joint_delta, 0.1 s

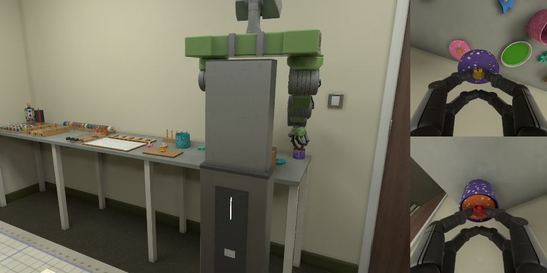R joints -11 46 8 41 139 94 102, 738 -133 76, 31 -17 -93, 48 88 0, 19, tips 18 -17 146, 18 18 145, -18 5 141, -18 -5 141. L joints -2 30 25 72 119 137 58, 678 214 224, 35 14 -93, -37 93 0, 19, tips 19 17 146, 18 -18 145, -18 -5 141, -18 5 141. Torso joints 746. Base. Camera -1116 -353 544, 87 43 -22, 44 -90 0

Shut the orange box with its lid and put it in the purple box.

R500501494497505487507485t500525487i501464480m500479487r500521487 L500500500500500500500485t500474487i499537480m500520487r500480487 B500500500
